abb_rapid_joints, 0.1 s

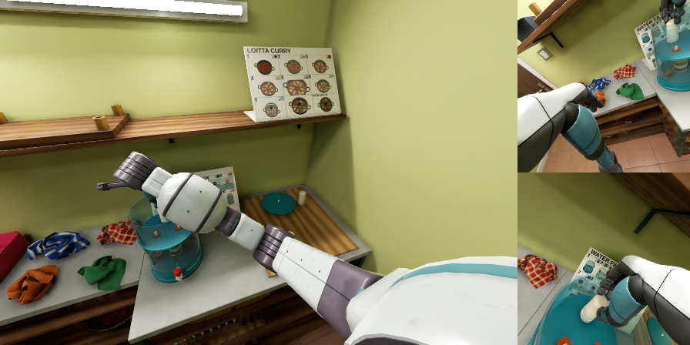R joints 59 12 -39 95 4 -102 53, 792 -42 296, 10 -3 -99, 94 -33 10, 23, tips 17 35 154, 34 78 155, 9 79 156. L joints 22 64 -8 129 49 -81 38, 549 371 287, 0 0 -100, -100 0 0, 119, tips 21 13 152, 30 -130 154, 6 -130 154. Torso joints 558. Base. Head -33 31. Camera 116 -50 762, 72 -47 -52, -55 -84 0
T_ROB_R: MoveAbsJ [58.5,12.3,-39.4,94.9,4.4,-101.6,53.1], vmax, fine, tool0;
T_ROB_R: g_MoveTo 23.4;
T_ROB_R: Set_thumb [17.5,35.0,153.6];
T_ROB_R: Set_index [34.0,78.3,154.8];
T_ROB_R: Set_middle [9.1,79.2,155.8];
T_ROB_L: MoveAbsJ [21.7,63.8,-7.9,128.8,49.5,-81.0,38.2], vmax, fine, tool0;
T_ROB_L: g_MoveTo 119.0;
T_ROB_L: Set_thumb [21.4,13.5,151.9];
T_ROB_L: Set_index [29.9,-129.6,153.6];
T_ROB_L: Set_middle [5.7,-130.1,154.5];
Set_torso [558.2];
Set_base [0.0,0.0,0.0];
Set_head [-33.1,31.1];

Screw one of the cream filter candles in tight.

T_ROB_R: MoveAbsJ [58.5,12.5,-39.7,95.1,4.3,-101.0,52.8], vmax, fine, tool0;
T_ROB_R: g_MoveTo 8.2;
T_ROB_R: Set_thumb [25.5,41.0,152.6];
T_ROB_R: Set_index [32.9,77.5,155.0];
T_ROB_R: Set_middle [8.2,72.9,153.0];
T_ROB_L: MoveAbsJ [21.8,63.8,-8.0,128.8,49.5,-81.0,38.2], vmax, fine, tool0;
Set_base [0.0,-0.1,0.0];
